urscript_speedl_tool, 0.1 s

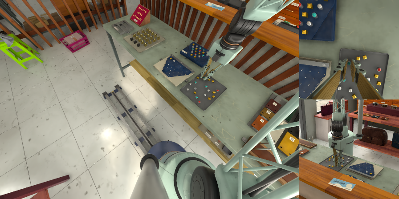R 397 562 472, 0 100 0, 62 0 -78, 14. Camera 1457, 0 89 45, 100 0 0

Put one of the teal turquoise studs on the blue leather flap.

speedl(in_tool([-0.016, -0.070, -0.103, 0.00, 0.00, 0.00]), a=5)
rq_move(255)
